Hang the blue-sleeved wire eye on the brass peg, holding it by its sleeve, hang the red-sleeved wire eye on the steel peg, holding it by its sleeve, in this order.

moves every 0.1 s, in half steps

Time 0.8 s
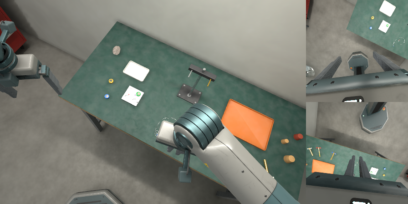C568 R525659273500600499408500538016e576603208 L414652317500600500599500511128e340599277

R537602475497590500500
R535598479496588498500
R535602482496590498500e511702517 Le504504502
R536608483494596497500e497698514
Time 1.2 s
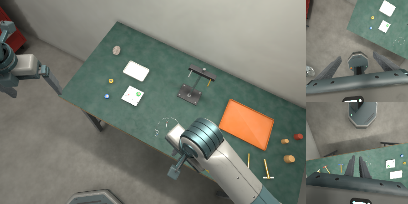C568 R530672271499600498431501572016e580630208 L414652317500600500599500511128e340599277

R539616489493602495500
R540622493492608494500
R532620506492608491500e498544477
R523618517492606491500e506468483
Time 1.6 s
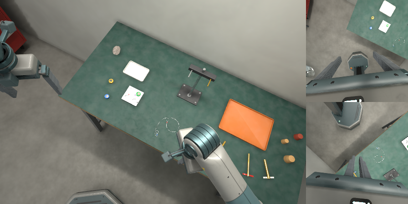C568 R536693271499600494486506599016e579654207 L414652317500600500599500511128e340599277

R511602527492596491500
R503586533492584491500
R498570537495576491500e493312555
R494562541495572491500e473302584
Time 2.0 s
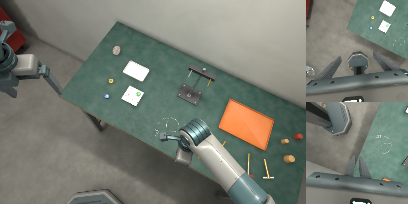C568 R537706275500599489528511596016e580633210 L414652317500600500599500511128e340599277

R487558545496570493500e449326611
R479558551496570493500e430346634
R472560558496576490500e412372653
R464564568494584487500e405414660
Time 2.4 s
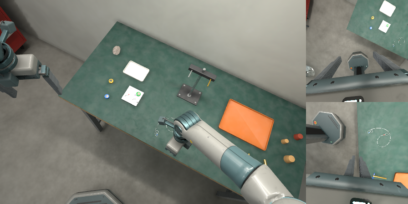C568 R535717283501599484566511574016e571607227 L414652317500600500599500511128e340599277

R457564574492590485500
R451566580491592484500
R448562577491588484500
R450556570494578484500
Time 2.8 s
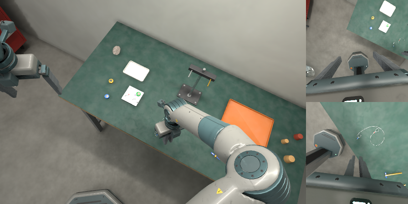C568 R528727295501598478594507534016e556602251 L414653317500600500599500511128e340599277

R453548559495568486500
R462540548495556488500
R465538542496542490500
R468542542497526494500
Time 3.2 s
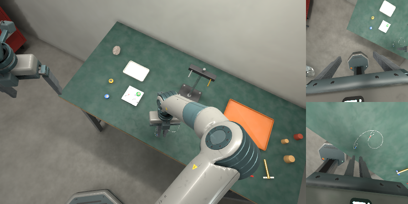C568 R523734303500597474600501505016e546606265 L414652317500600500599500511128e340599277

R471540537500514497500
R482528525
hold
hold
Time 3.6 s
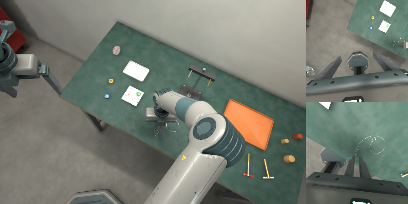C568 R520739307500597474600500501016e541610270 L414653317500600500599500511128e340599277

hold
hold
hold
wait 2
R496496496
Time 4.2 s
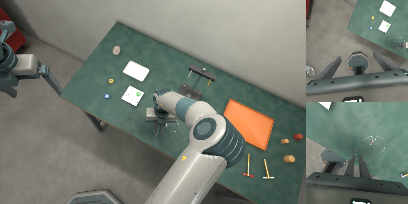C568 R520739307500597475600500501016e541610270 L414653317500600500599500511128e340599277

hold
hold
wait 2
R500496497
L497500497
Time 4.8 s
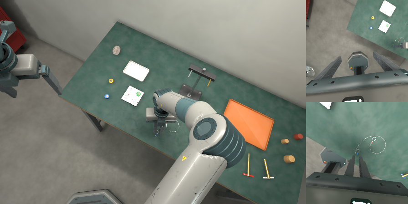C568 R520739307500597475600500501016e541610270 L414652317500600500599500511128e340599277

L497504497
R497496497e491504505 L497510497e504514502
Re493506504 L497514497e504518502
Re494510500 L497518497e506524500
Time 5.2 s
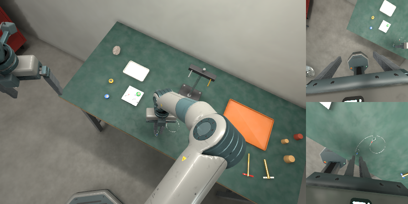C568 R520739307500597475600500501016e540610270 L414654317500600500599500511128e340600277

Re497512497 L497520497e506526500
Re500516494 L499524496e504532502
R500494497e502516493 L499528496e506536503
Re502518493 L499532496e506540503
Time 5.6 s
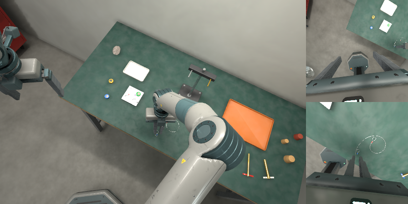C568 R520739307500597475600500501016e541611269 L414657317500600500599500511128e340604277

Re500520492 L497538497e504542502
Re502524490 L497542497e504546502
Re502526490 L497544497e504548502
Re502526487 L497546497e504552502
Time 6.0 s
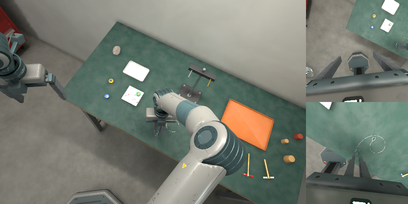C568 R520739307500597475600500501016e542613267 L414664317500600500599500511128e340610277

Re502528487 L497548497e504556502
Re502530487 L497552497e504558502
Re502530487 L499554499e506560503
Re501530489 L499558499e506560503
